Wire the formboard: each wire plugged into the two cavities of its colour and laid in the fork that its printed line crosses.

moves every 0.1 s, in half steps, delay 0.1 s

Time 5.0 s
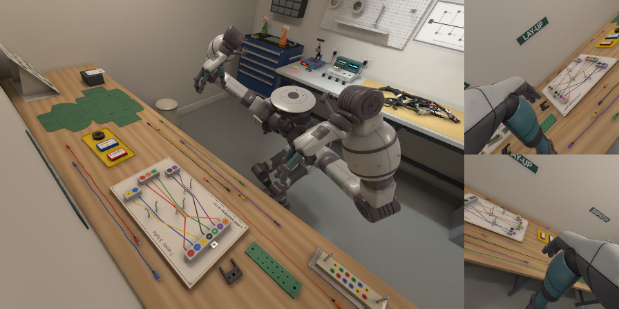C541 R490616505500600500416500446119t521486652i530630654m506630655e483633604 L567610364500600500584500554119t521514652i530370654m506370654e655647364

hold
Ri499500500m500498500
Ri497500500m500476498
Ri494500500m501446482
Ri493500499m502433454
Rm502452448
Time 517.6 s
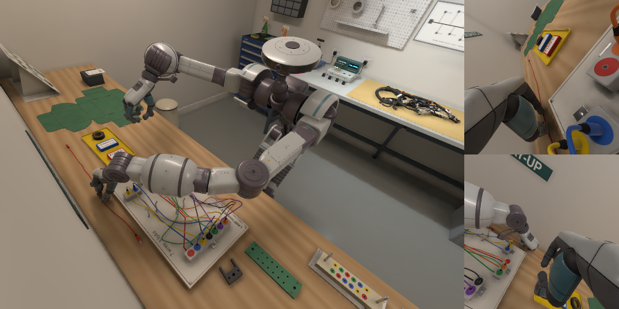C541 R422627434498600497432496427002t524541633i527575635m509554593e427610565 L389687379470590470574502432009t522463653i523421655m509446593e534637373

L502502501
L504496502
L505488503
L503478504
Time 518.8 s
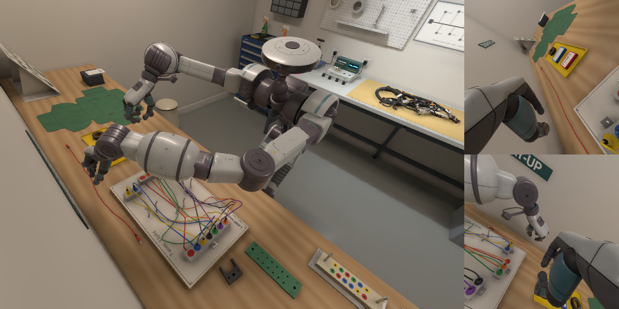C541 R422627434498600497432496427002t524541633i527575635m509554593e427610565 L392652379470590469574502432010t521464653i523421655m509446593e538617367

L605440470500500504500
L623468466500500504500
L631490463500500504500e631512420
L632498464500500504500e631508429
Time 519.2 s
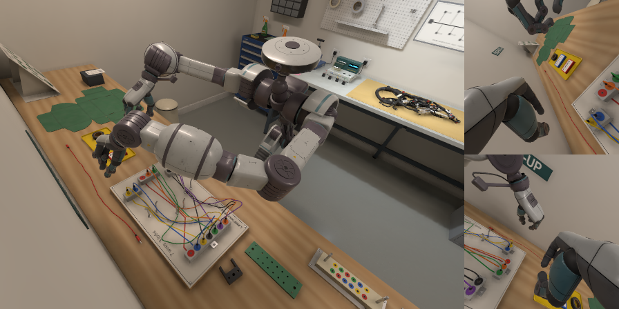C541 R422627434498600497432496427002t524541633i527575635m509554593e427610565 L414640373466589468574503432010t521464653i523421655m509446593e560616351

L632498466500500504500e630512440
L633500467501500503500e631516450
L632498466500500504500e631514459
L632500464500500504500e633514467
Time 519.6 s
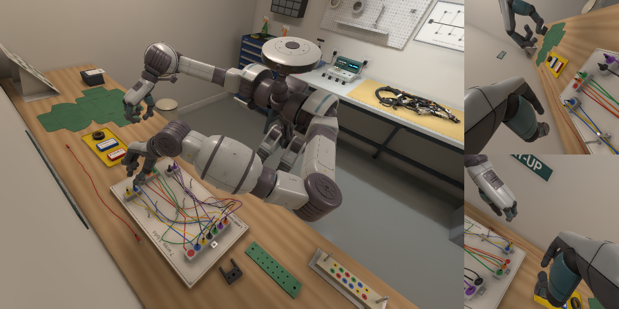C541 R422627434498600497432496427002t524541633i527575635m509554593e427610565 L441639366463587467574506433010t521464653i523421655m509446593e588618340

L632500464501500503500e636514475
L632498464501500503500e640512484
L632498466500500504500e642510492
L632500466500500504500e645510500
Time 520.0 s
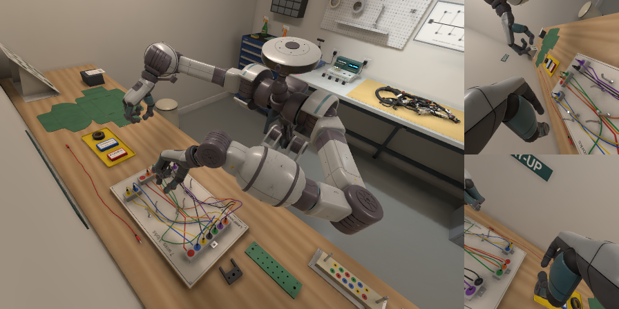C541 R422627434498600497432496427002t524541633i527575635m509554593e427610565 L468638359459585466574508433010t521464653i523421655m509446593e617621336

L632498464500500504500e645508509
R497500494t500499500i500501500 L632496464498500504500e642506519
R489506483502500501500 L632498464498500504500e642506528
R473512461503498499500 L630500465500500504500e643498538
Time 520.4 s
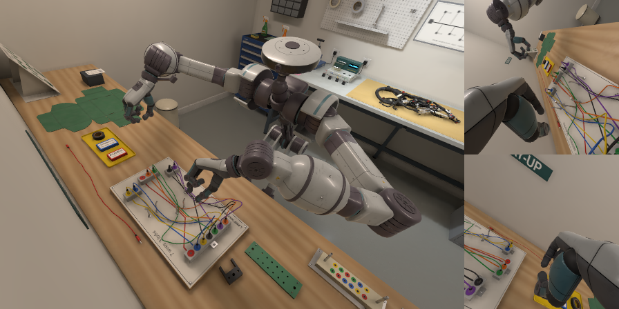C541 R421627433498600497432496427003t524541633i527575635m509554593e427610563 L495637352456582464573510433010t521464653i523421655m509446593e647622339

R458520434505496496500 L628500464500500504500
R445524412505496496500 L618498465
R436530398506496497500 L602502470501500503500
R430532393506496497500e484498394 L576500477
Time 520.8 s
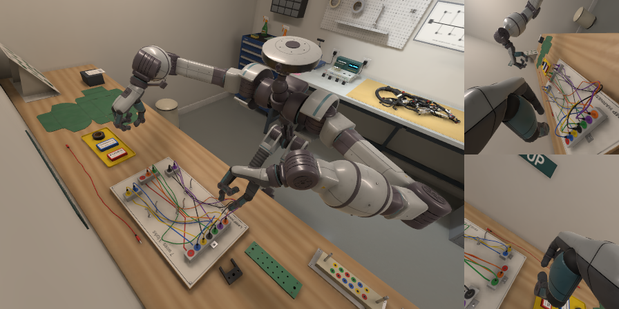C541 R412632419500600500434501425004t524541633i527576635m509554593e423611547 L520636345453580463573512433010t521464653i523421655m509446593e673621349

R429532392505496496500 L551500484
R430532393504496497500 L527502492500500500500
R431538395504496497500
R434548399504496497500 L501500498
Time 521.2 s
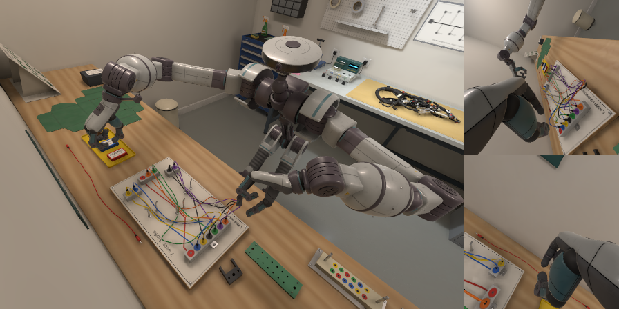C541 R398638398504600505436507423004t524541633i527576635m509554593e421611524 L530636342452580463573513433010t521464653i523421655m509446593e681620353

R441564407504496497500
R454588425503496499500 L500500500
R469608452
R482622474
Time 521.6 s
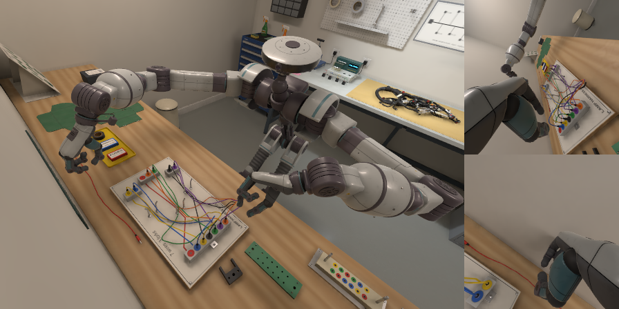C541 R387653380507599509439511422004t524541633i527576635m509554593e423617507 L530636342452580463573513433010t521464653i523421655m509446593e681620353

R491626491
R498616499499500502500
R501600503e500536509
R502574501
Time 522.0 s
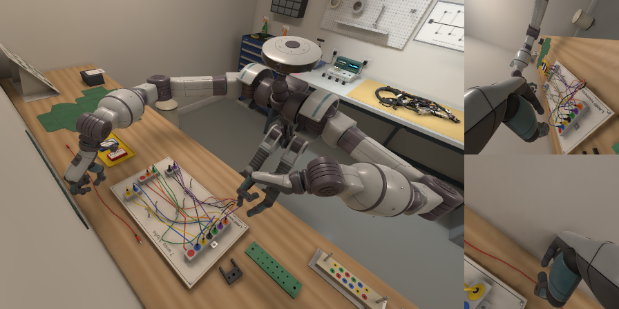C541 R386677378506599509439511422004t524541633i527576635m509554593e423627507 L529636342452580463573513433010t521464653i523421655m509446593e680620353

R500548500
R500524500
hold
hold
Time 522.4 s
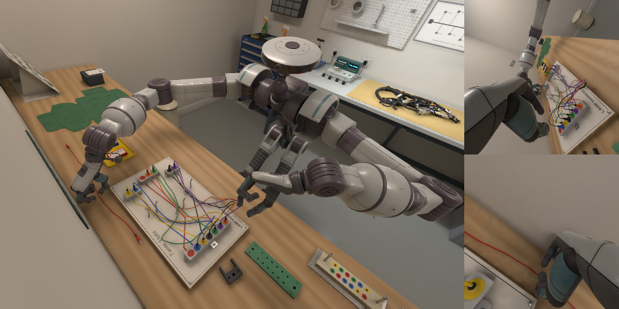C541 R386687378506599509439510422004t524541633i527576635m509554593e423630507 L530636342452580463573513433010t521464653i523421655m509446593e680621353

hold
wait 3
R500504500500502500500
R500512500500504500500
R500518500500506500500
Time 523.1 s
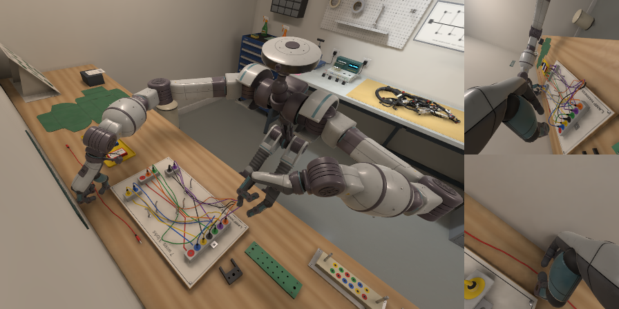C541 R386687379506599508438510422004t524541633i527576635m509554593e423630507 L530636342452580463573513433010t521464653i523421655m509446593e680621353

R500520500500506500500
R501520498
R501520498500502500500
R500516500
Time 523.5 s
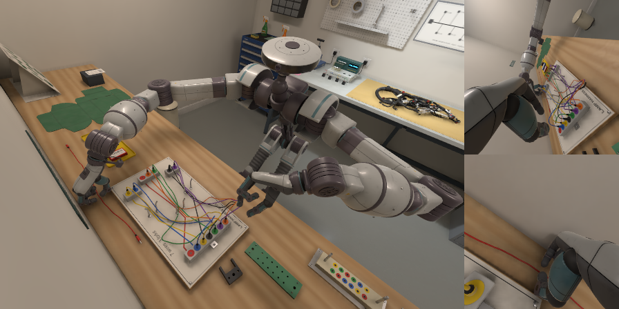C541 R386691378506599508436510424003t524541633i527576635m509554593e424632507 L530636342452580463573513433010t521464653i523421655m509446593e680621353

Rt500500501 L500500500
R501510503t500499501
R502508501i499501501
Ri499501502
hold
Rt500503500i500498501
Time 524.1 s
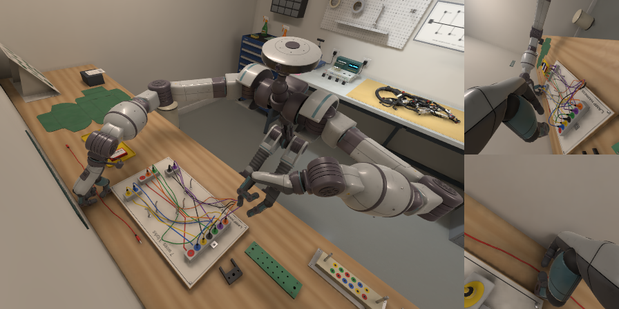C541 R386691378506599508435510424002t524542633i527575634m509554593e424632507 L530636342452580463573513433010t521464653i523421655m509446593e680621353

Rt500505501i500496501
R499508502t500505500
Rt500504500i501496501
Rt500504500i501496501
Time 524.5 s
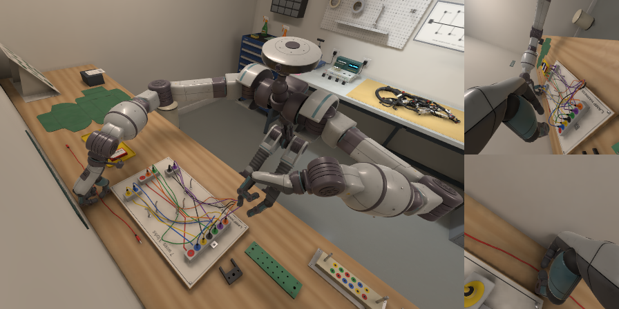C541 R385691378506600508435510424000t524546633i527571635m509554593e424632507 L530636342452580463573513433010t521464653i523421655m509446593e680621353

Ri501496501
Rt500504500i500496501
Rt500504500i500496500
Rt500504500i500495500
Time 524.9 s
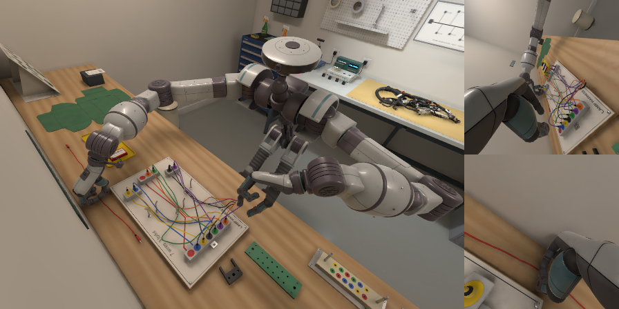C541 R386691378506600508435510424000t524549634i528567636m509554593e424632507 L530636342452580463573513433010t521464653i523421655m509446593e680621353

Rt500505500i500495499
Rt500505499
Rt500506499i501496498
Rt501504498m500500499
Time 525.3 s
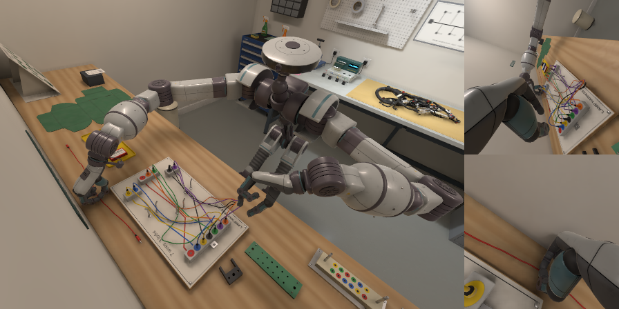C541 R386691378506600508435510424000t524550634i528565636m509554593e424632507 L530636342452580463573513433010t521464653i523421655m509446593e680621353

Rt502511493i502489493m500500497
Rt503519487i504482487m500499496
R500496500t504523485i505479485m500499496
R502488501i505479485m500500496
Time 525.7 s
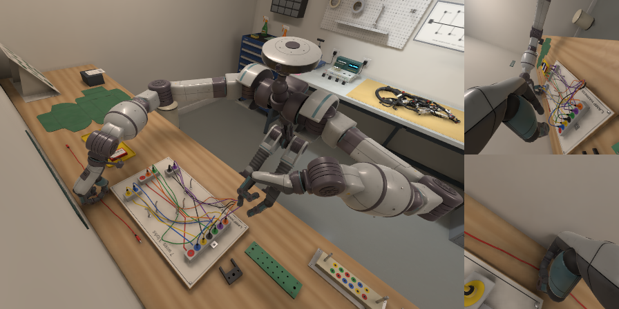C541 R386691378506599508435510424000t524550634i528565636m509554590e424632507 L530636342452580463573513433010t521464653i523421655m509446593e680621353

R504466502m500500496
R509442505499500502500m500500496
R513414500495500504500m500500496
R521398495492500507500m500500496
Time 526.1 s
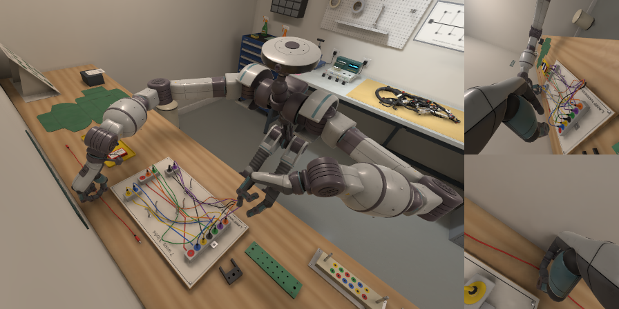C541 R387683379506600507435509424000t524551634i528565636m509554585e423627509 L529636342452580463573513433010t521464653i523421655m509446593e680621353

R527386487487500511500m500500496
R534376479484502514500m500500497
R536370476483502516500m500501497
R537368477480502516500
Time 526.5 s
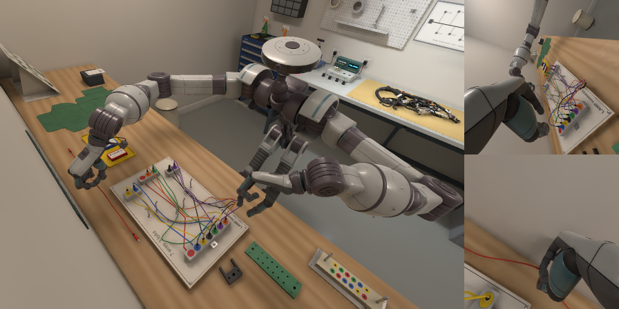C541 R392658375497600497434496425000t524551634i528565636m509554581e422619511 L529636342452580463573513433010t521464653i523421655m509446593e680621353

R537368477480502516500m500502499
R537368477480502516500m500501499
R535368478482502517500e504448493
R531368480482502517500
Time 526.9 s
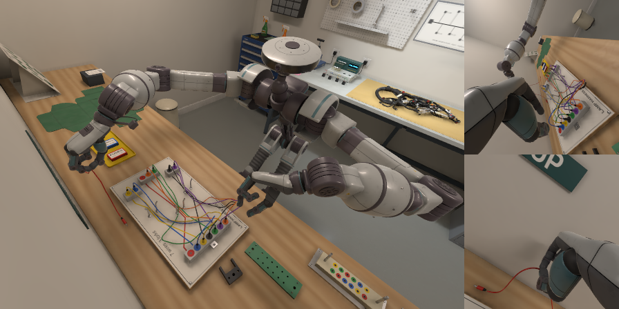C541 R399631370485597483435477428000t524551634i528565636m509556579e422610511 L530636342452580463573513433010t521464653i523421655m509446593e680620353

R514368496483500516500
R490376519484500514500
R454394548485502510500
R425424573489502508500
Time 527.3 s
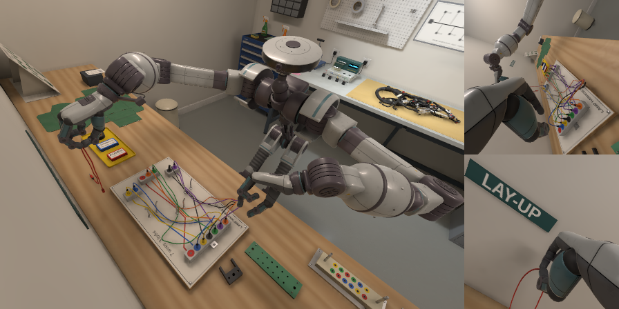C541 R400604370474592472438462432000t524551634i528565636m509556578e423602514 L530636342452580463573513433010t521464653i523421655m509446593e681620353

R406452588
R399468591
R406474586
R416480577
